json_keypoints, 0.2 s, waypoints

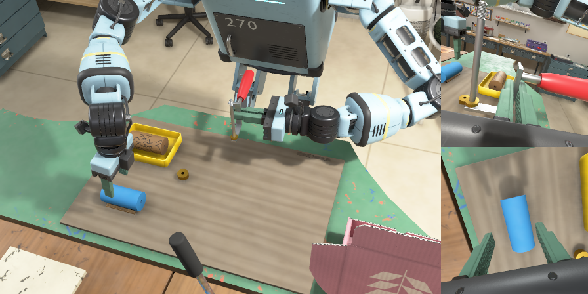R 667 -175 101, 0 -14 -99, -100 -2 0, 61. L 418 44 154, 10 -99 0, -99 -10 2, 5. Base. Camera 1274 377 991, -63 -29 -72, -35 93 -7
{"right": {"points": [666.9, -158.0, 220.1, 707.4, -174.7, 101.3, 626.6, -176.0, 101.5]}, "left": {"points": [405.6, 163.7, 154.4, 405.0, 43.0, 154.6, 430.3, 45.6, 154.2]}, "base": [0.0, 0.0, 0.000]}

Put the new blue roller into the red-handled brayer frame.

{"right": {"points": [665.2, -156.4, 214.6, 706.0, -173.2, 95.9, 625.2, -174.4, 95.8]}, "left": {"points": [405.4, 164.1, 156.6, 407.6, 43.7, 154.8, 427.5, 45.7, 154.5]}, "base": [0.1, 0.1, 0.001]}
